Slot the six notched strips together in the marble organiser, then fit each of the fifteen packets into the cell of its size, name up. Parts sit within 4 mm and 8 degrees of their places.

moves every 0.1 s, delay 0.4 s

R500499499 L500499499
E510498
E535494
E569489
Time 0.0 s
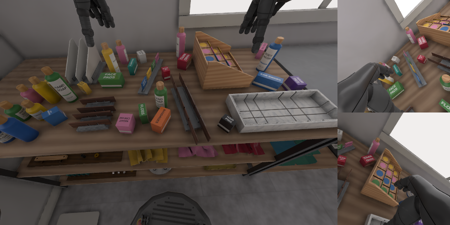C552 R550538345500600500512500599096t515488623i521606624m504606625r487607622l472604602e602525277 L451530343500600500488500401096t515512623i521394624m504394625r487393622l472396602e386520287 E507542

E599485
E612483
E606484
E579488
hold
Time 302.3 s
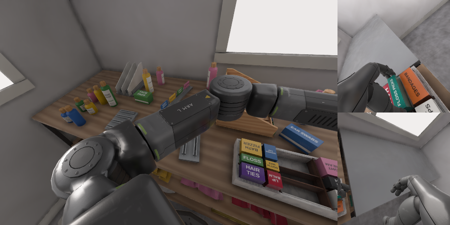C544 R637551235500600501595500532056t515511624i524582625m506582625r490540566l479539559e605546161 L619599271501600500408500539078t515498625i524405626m506406625r490457556l478458551e527553317 E552540

hold
E495500
E476500
E446500
E410500
E381500
E362500
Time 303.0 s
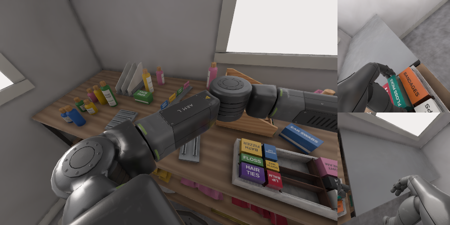C544 R637551235500600501595500532056t515511624i524582625m506582625r490540566l479539559e606546161 L619600271501600500408500539078t515498625i524405626m506406625r490457556l478458551e527553317 E552540

E357500
E367500
E391500
E426500
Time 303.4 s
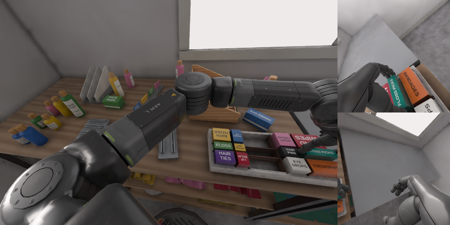C545 R630551276500600500581500558056t515511624i524582625m506582625r490540566l479539559e621545196 L602600305500600500401500511078t515498625i524405626m506406625r490457556l478458551e500553323 E535540

hold
hold
hold
hold
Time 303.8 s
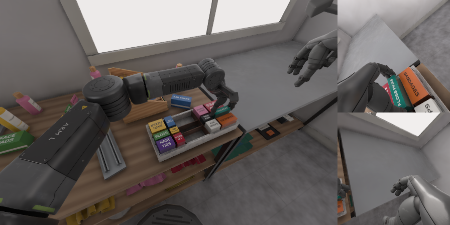C547 R585551341499600500538500592056t515511624i524582625m506582625r490540566l479539559e619545268 L545600351500600501410500456078t515498625i524405626m506406625r490457556l478458551e450553311 E503540

hold
hold
Li500502501m500507500
L499498499t500495500i500501500m500503500
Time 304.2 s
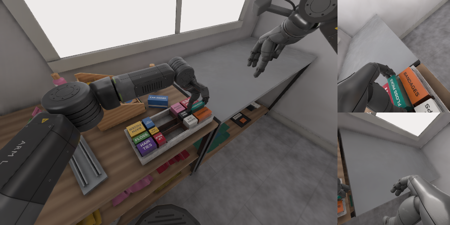C547 R569551352499600500525500597056t515511624i524582625m506582625r490540566l479539559e613545285 L528600356500600501417500444078t515498625i524405626m506406625r490457556l478458551e440553304 E495540

Lt500501500i500500499m500499500
Li500499500
Lt500501500i500498500m500499500
Lt500502500i500497500m500498500
L499496499t500503500i500497500m500497500
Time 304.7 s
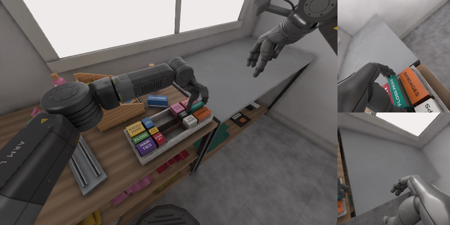C547 R569551352499600500525500597056t515511624i524582625m506582625r490540566l479539559e613545285 L528600357500600501417500444079t515499625i524404626m506405625r490457556l478458551e439553304 E494540

L499487499i500499500m500497500
L498477499500499500500t500503500m500496500r500501502l500501501
L489472499500495500500t500503500i500499500r500502506l501502505e492482499
R497499499 L477472499499489499500r500501505l500502504e481480499
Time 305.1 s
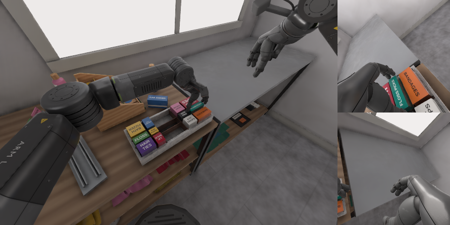C547 R569551352499600500525500597056t515511624i524582625m506582625r490540566l479539559e613545285 L528599357500600501417500444085t515502625i524401626m506403625r490457556l478458551e439553304 E494540

R489502501 L460475500499484499500t500502499r500503504l501501506e466481497
R478506505500499499500 L447478500498481499500r500502503e456484494
R465513509500498499500 L440480500498480498500r500501503l501501504e452484491
R455520512500497500500 L438480500498480498500t500501500l500500502
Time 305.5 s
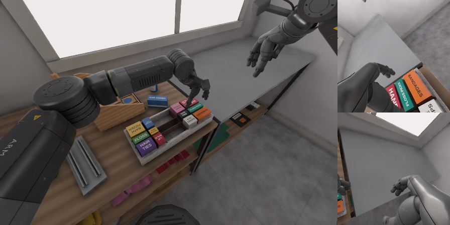C547 R569551352499600500525500597056t515511624i524582625m506582625r490540566l479539559e613545285 L526592357500600500419500441092t515506625i524400626m506399625r490459560l478460554e438549304 E494540

R450525513500497500500 L439481499499481498500r500500502l500500501
R451527513500497500500 L440482499499481499500r500499501
R452528513500498500500 L440483499499481499500r500499501
R452529513500498500500 L439483499499481499500e462490480
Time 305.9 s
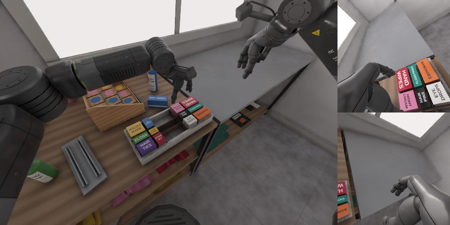C547 R560555355500600500523500597056t515511624i524582625m506582625r490540566l479539559e610546289 L507584357503600499436501423093t515507624i524399626m506399625r490461564l479461559e423542302 E494540

R453529513501498500500 L439484499499482499500e463491478
R453529513501497500500 L439485499499482499500e465493477
R453530513500497500500 L438485499499482498500e466497476
R453529513500497500500 L438486499499482498500e468498475
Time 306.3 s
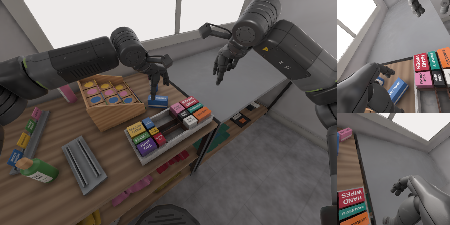C547 R541566360500600500520500598056t515511624i524582625m506582625r490540566l479539559e600549298 L484577357505600499458501409094t515508624i524399626m506399625r490460566l478461560e405539296 E494540

R453529512500497500500 L439487500499482498500e472498476
R453530512 L439488499499482499500e473498474
R453529513501498501500 L439490499500481499500e475499474
R453529513501497501500 L438491499500481499500
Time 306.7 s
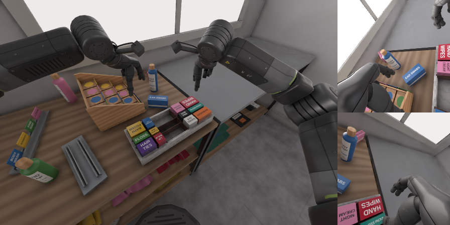C547 R524577366500600499516501599056t515511624i524582625m506582625r490540566l479539559e588553306 L461572357508600499481501402094t515508624i524399626m506399625r490460566l478461560e391536287 E494540

R453528513 L438495499500481498500
R453526513501497500500 L438495500500481498500
R459521511 L439499499500481499500
R467515509501498500500 L440502499501481499500e485504479
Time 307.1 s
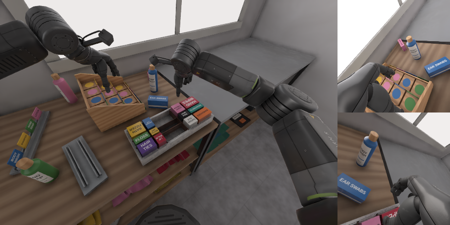C547 R506589371500600500513500599056t515511624i524582625m506582625r490540566l479539559e574558312 L438568357511599501505500400094t515508624i524399626m506399625r490460566l478461560e381535277 E494540

R477509507 L440508499501481499500e486504479
R485504504500499501500 L442512499501481498500
R492500502500499501500 L445521499501481499500
L451531499501481499500
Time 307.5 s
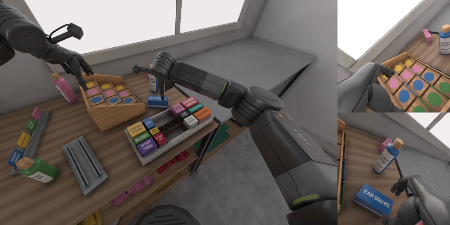C547 R489599376500600500510500600056t515511624i524582625m506582625r490540566l479539559e558561314 L414568358513599504530500405094t515508624i524399626m506399625r490460566l478461560e374537268 E494540

L459542499501480499500
R502499499 L469548499501480499500
L481547498501483499500
L490540498501486499500e500511501
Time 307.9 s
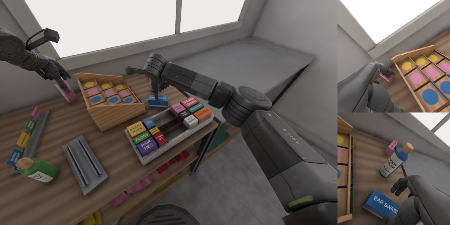C547 R483601378500600500508501600056t515511624i524582625m506582625r490540566l479539559e550561314 L390575358514599509556500417094t515508624i524399626m506399625r490460566l478461560e368541260 E494540

L497527499502490500500e501507503
L500518499501493500500e501504502
L501509499
hold
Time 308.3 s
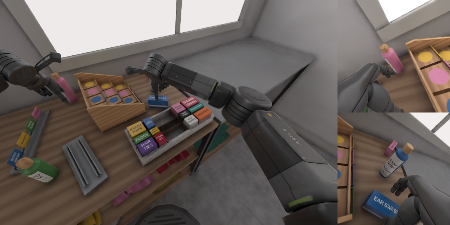C547 R483601378500600500508500600056t515511624i524582625m506582625r490540566l479539559e551561314 L381591358513598513572499430094t515508624i524399626m506399625r490460566l478461560e367546258 E494540

hold
hold
hold
L502498500
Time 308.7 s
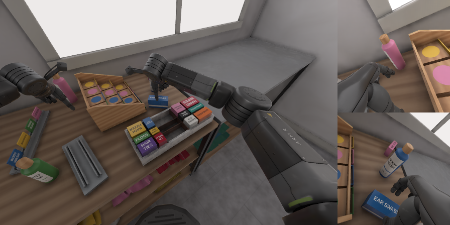C547 R483601378500600500508500600056t515511624i524582625m506582625r490540566l479539559e551561314 L380598358513598515577500436094t515508624i524399626m506399625r490460566l478461560e367548259 E494540

L503498500
L504498500
L503498499
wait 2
R501505499
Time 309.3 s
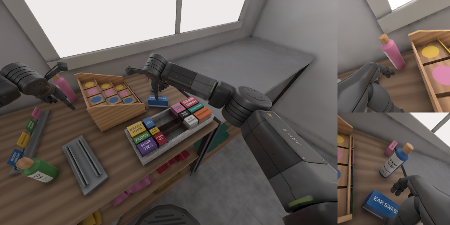C547 R483601378500600500508500600056t515511624i524582625m506582625r490540566l479539559e551561314 L380598358513598514577500436094t515508624i524399626m506399625r490460566l478461560e367548259 E494540

R501511499501500500500
R501516498
R501514498
R501511499
R501506499
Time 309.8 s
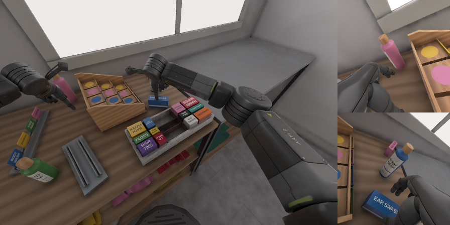C547 R483602378500600500508500600056t515511624i524582625m506582625r490540566l479539559e551562314 L380598358513598515577500436094t515508624i524399626m506399625r490460566l478461560e367548259 E494540

R501502499
hold
hold
Rt500503500i500497500m500497500
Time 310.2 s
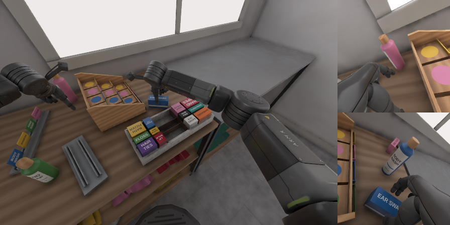C547 R483607378500600500508500600056t515511624i524582625m506582625r490540566l479539559e551564314 L380598358513598514577500436094t515508624i524399626m506399625r490460566l478461560e367548259 E494540

Rt500509500i500492500m500492500
Rt500512500i500488500m500488500
Rt500511500i500489500m500489500
Rt501502500i500499500m500499500
Rt501506499i500500499m500500499r500500498l500500498
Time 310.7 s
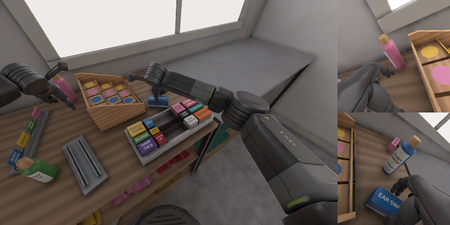C547 R483608378500600500508500600053t515512624i524580625m506580625r490540566l479539559e551565314 L380598358513598515577500436094t515508624i524399626m506399625r490460566l478461560e367548259 E494540

Rt501511498i499498499m500498498r500500497
Rt501509498m500496498r500500497l501500497
R501498499t500510498i499493499m500493498r500500497
R501492499r500500497l501501498
